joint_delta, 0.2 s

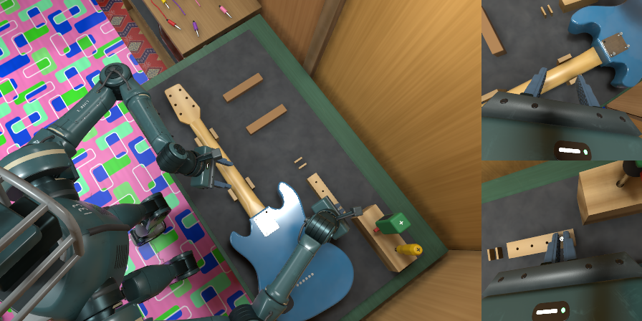R joints 70 28 -60 61 -128 66 23, 711 -233 66, 57 5 -82, 9 -100 0, 8. L joints 75 33 -76 122 -129 77 54, 461 14 123, 53 -36 -77, -55 -84 1, 56. Torso joints 364. Base. Camera 400 -182 1128, 11 21 -97, 88 -48 0

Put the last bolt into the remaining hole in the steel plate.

R508501502504503511500498 B500500500
